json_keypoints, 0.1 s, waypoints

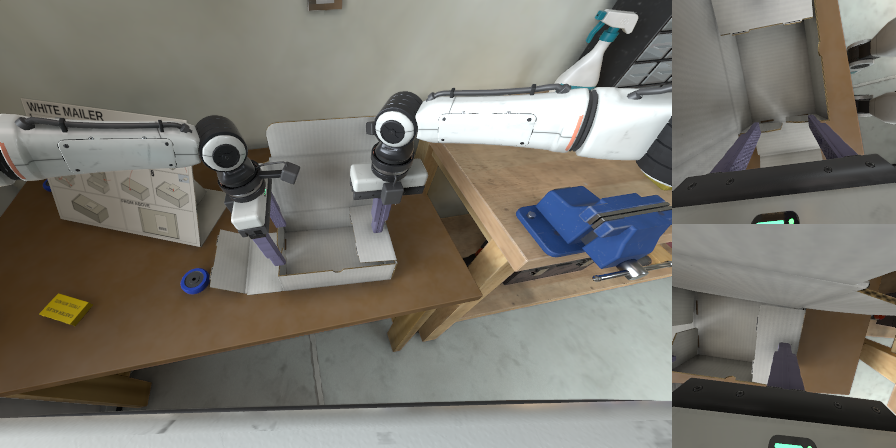R 494 -102 99, 1 0 -100, 11 -99 0, 0. L 466 116 88, 2 -15 -99, -100 -8 -1, 89. Base. Head -1 53. Camera 142 -2 572, 60 -1 -80, -2 -100 0
{"right": {"points": [492.9, -102.4, 219.1, 492.7, -92.2, 99.1, 494.8, -112.1, 99.1]}, "left": {"points": [463.2, 133.2, 206.8, 411.5, 111.3, 87.6, 520.0, 119.9, 88.7]}, "base": [0.0, 0.0, 0.000], "head": [-0.022, 0.924]}

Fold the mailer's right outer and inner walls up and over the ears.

{"right": {"points": [491.6, -109.6, 216.5, 488.6, -80.7, 96.8, 494.7, -136.3, 96.3]}, "left": {"points": [462.9, 134.5, 193.1, 409.1, 114.0, 74.4, 518.4, 121.9, 74.1]}, "head": [-0.016, 0.924]}
